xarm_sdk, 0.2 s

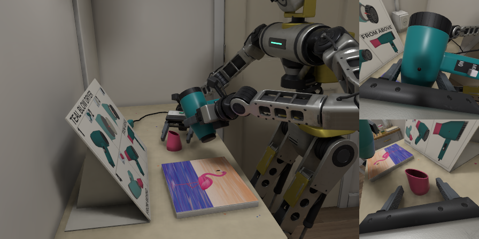R 468 -25 830, 41 79 -45, 89 -46 -1, 84. L 416 112 938, 39 -79 -47, -91 -41 -7, 77. Base. Camera 631 991 1248, -16 -93 -32, -98 19 -4
right.set_servo_cartesian([468.1, -25.2, 830.0, -179.1, -63.1, 61.7])
right.set_gripper_position(652)
left.set_servo_cartesian([415.8, 111.6, 937.8, -171.8, -61.6, -72.9])
left.set_gripper_position(593)
base.move(0.0, 0.0, 0.0)

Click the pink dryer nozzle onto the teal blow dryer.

right.set_servo_cartesian([473.1, -13.8, 819.3, -179.1, -63.0, 61.6])
left.set_servo_cartesian([415.4, 111.5, 938.9, -172.2, -61.8, -72.6])
left.set_gripper_position(514)
base.move(0.1, 0.0, 0.0)
